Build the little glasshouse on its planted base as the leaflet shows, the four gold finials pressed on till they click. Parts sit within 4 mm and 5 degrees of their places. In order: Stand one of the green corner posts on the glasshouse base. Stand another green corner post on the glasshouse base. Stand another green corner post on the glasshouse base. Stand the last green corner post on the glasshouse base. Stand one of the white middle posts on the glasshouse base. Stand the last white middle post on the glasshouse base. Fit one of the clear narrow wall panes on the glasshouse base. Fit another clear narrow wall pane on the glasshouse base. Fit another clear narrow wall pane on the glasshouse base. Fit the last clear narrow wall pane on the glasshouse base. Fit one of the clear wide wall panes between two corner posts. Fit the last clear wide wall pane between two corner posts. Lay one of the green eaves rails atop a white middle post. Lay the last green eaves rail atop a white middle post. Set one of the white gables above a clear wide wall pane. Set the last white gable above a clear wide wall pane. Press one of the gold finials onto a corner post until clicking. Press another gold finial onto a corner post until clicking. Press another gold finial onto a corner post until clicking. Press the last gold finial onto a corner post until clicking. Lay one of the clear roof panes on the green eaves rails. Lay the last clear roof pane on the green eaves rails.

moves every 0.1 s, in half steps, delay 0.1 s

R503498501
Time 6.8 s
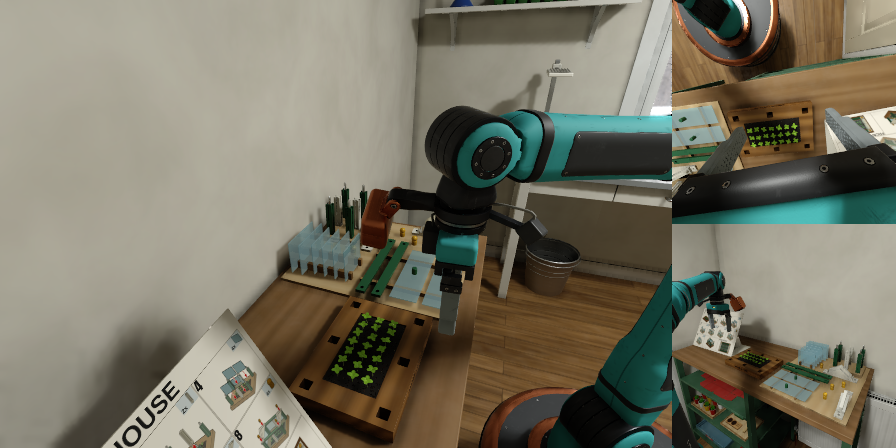C528 R535597358500600500466500406110

R502494506
R500488513501500502489
R494488536
R488494568501502504489
R481504600502502506500
R475512624503502509490
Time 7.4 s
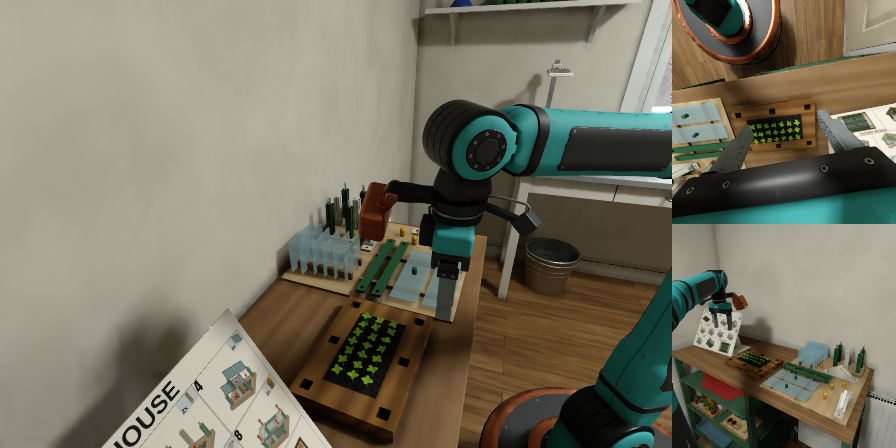C528 R534596363499600500466500406088

R471516635505502509500
R470516640505502509490
R469516641505504509500
R471516643506504510492
R471514641506504510500
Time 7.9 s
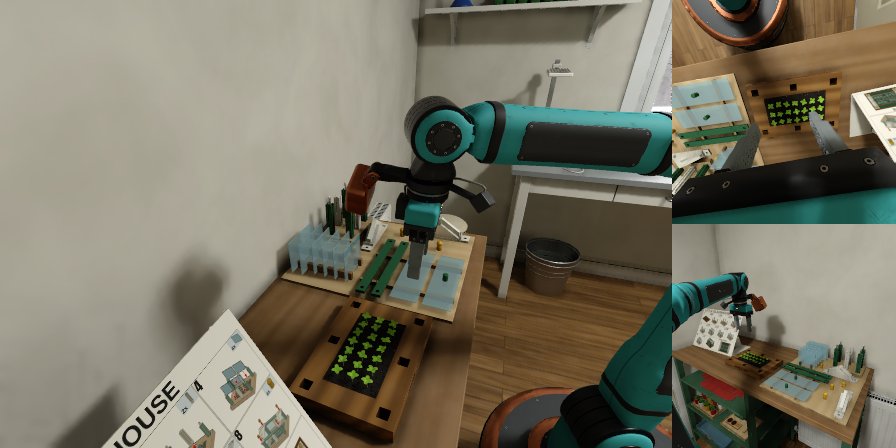C528 R528599389494600502465500406068

R472514643507502510494
R471516642506502508500
R468516644507502510494
R469516642507502510500
R470514642507502510495
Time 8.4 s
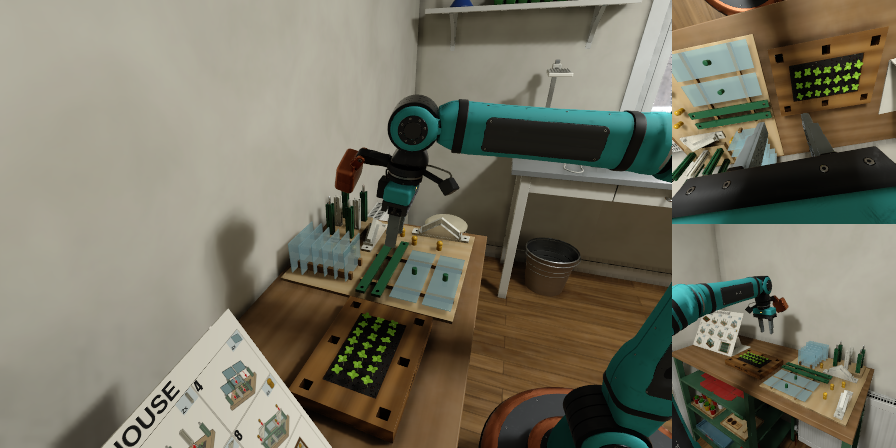C528 R522602418488599505463500407048

R470516641504502509500
R470516642504504509497
R470516641505504509500
R470514642506504511500
R469514641506502511500
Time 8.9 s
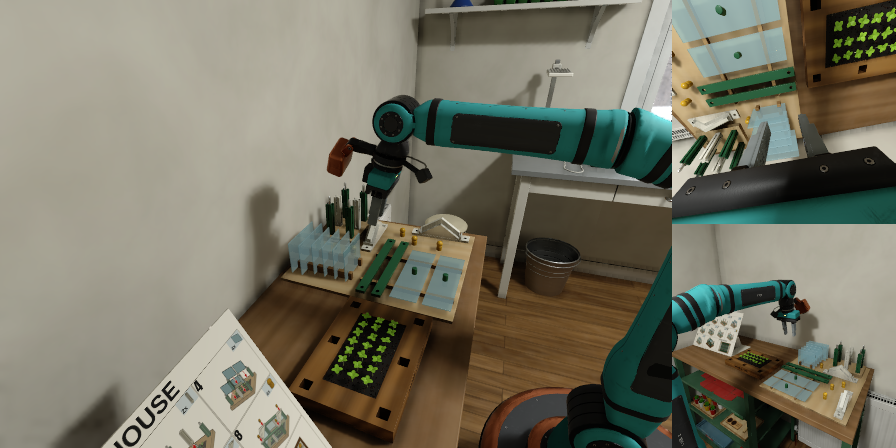C528 R515606446482598508461500408040

R470516642506502511496
R469516641505502509500
R470516641505502509500
R469514641505502509500
R470516641505504509500
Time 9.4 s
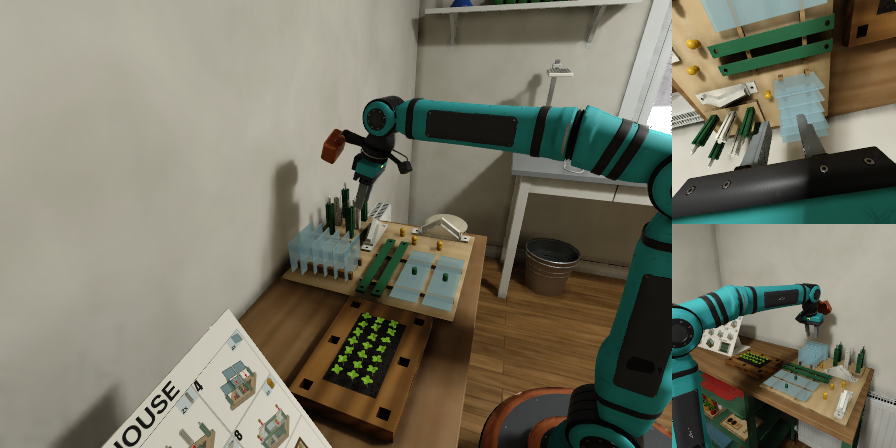C528 R509609475475596511459500409036

R471514634505504509500
R473516624505504509500
R478518597504502507500
R486522564
R494520530502500503500
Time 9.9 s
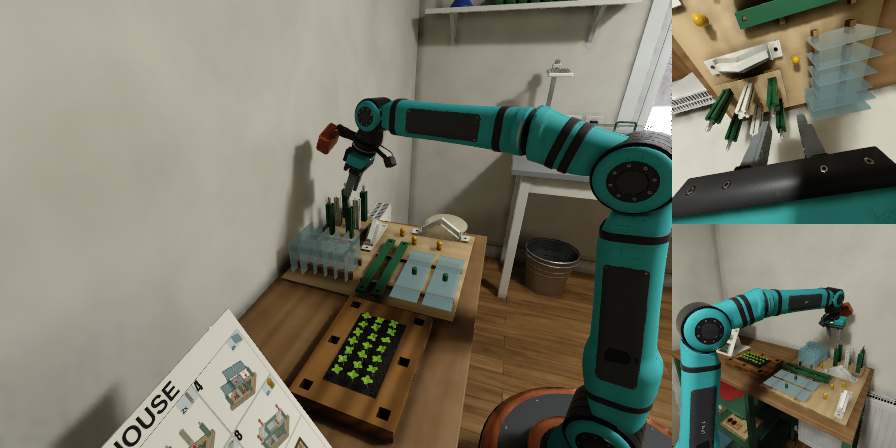C528 R503613502470595513458500409036

R498512508
hold
hold
hold
hold
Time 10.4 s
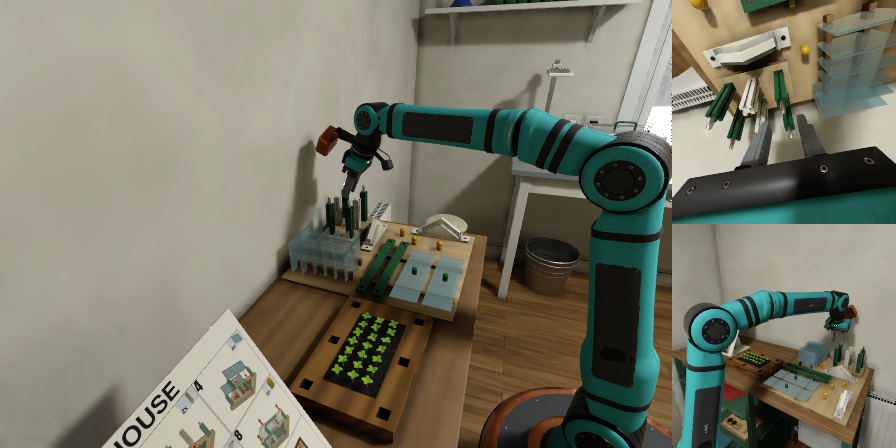C528 R502616506469594514458500409036

hold
hold
R504494495
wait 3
R501498497
hold
hold
R501508497
R501522497
R501544497
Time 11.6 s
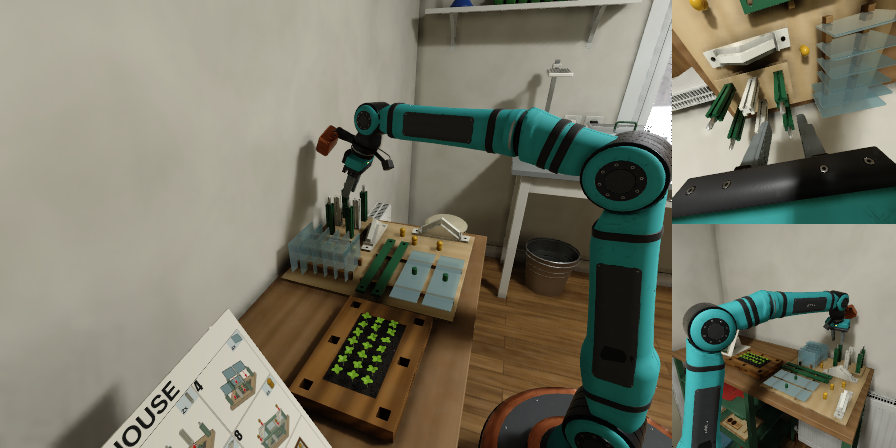C528 R502616506469594514458500409036

R501562497502500499500
R501566497
R501560497
R501544497
R501530497
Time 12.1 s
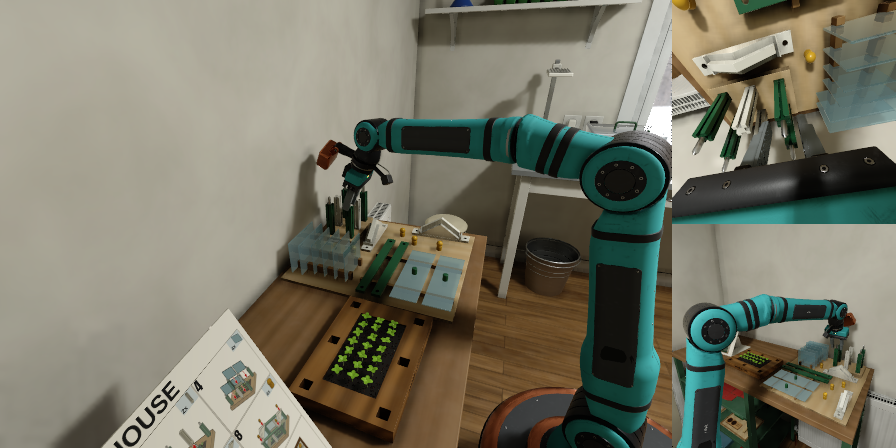C528 R502627506469594515458500409036

hold
hold
R502500499
R502498499500500500464
hold
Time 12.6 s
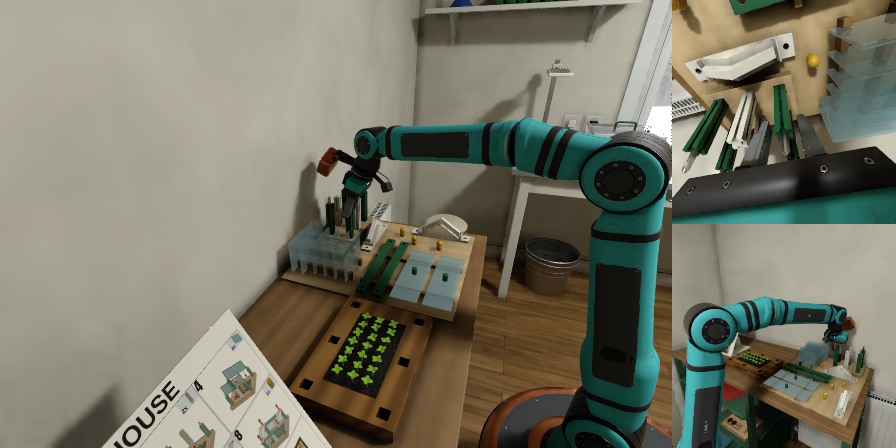C528 R502632506469594515458500409036

hold
hold
hold
hold
R502494496
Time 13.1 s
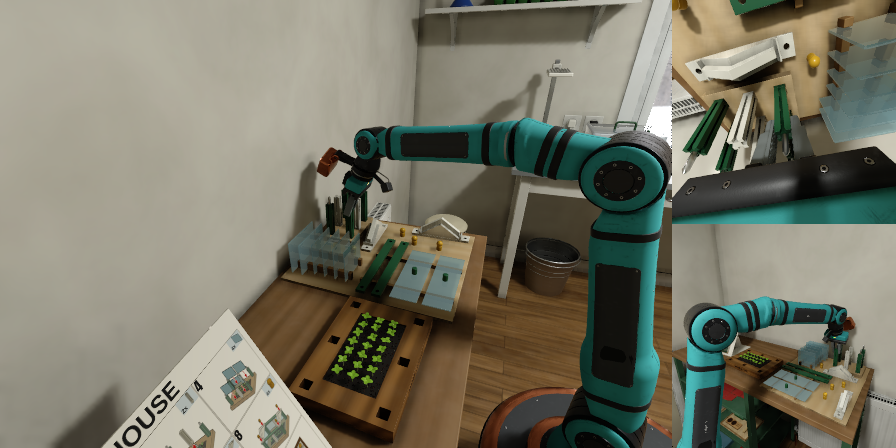C528 R502632506469594515458500409019

R501484497
R501470497
R501450497
R502432496
R502404496
R502384492
